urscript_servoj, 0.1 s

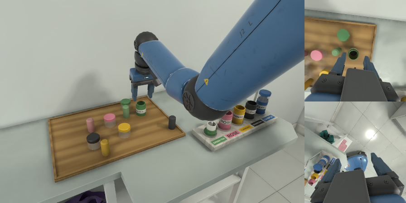R joints 0 38 77 0 -115 10, 637 -213 205, 0 0 -100, -17 -99 0, 94. L joints 28 27 75 1 -88 -2, 584 486 96, 22 11 -97, 44 -90 1, 55. Torso joints 764. Base. Camera -103 397 475, 86 6 -51, 8 -100 1
servoj([-0.0042, 0.6667, 1.3470, 0.0003, -2.0115, 0.1753]) # right
rq_move(0) # right
servoj([0.4973, 0.4723, 1.3097, 0.0141, -1.5326, -0.0350]) # left
rq_move(106) # left
set_torso([0.764])
set_base([0.000, 0.000, 0.0000])

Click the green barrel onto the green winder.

servoj([0.5039, 0.4807, 1.2743, 0.0117, -1.5018, -0.0301]) # left
set_base([0.000, 0.000, 0.0001])
